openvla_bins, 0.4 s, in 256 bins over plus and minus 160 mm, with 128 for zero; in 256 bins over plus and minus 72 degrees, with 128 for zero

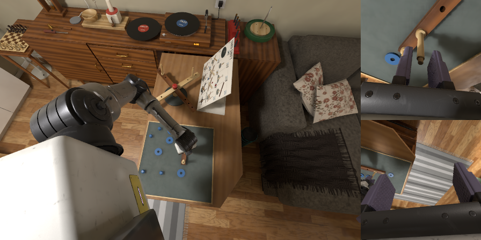R 455 269 315, 0 38 92, 41 84 -35, 94. L 25 156 786, 0 38 93, 92 -36 15, 27. Base. Head 66 68. Camera 907, 0 -38 -92

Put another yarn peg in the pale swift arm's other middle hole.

128 128 128 128 128 128 255 128 137 151 128 128 128 74 128 128 128 128 128
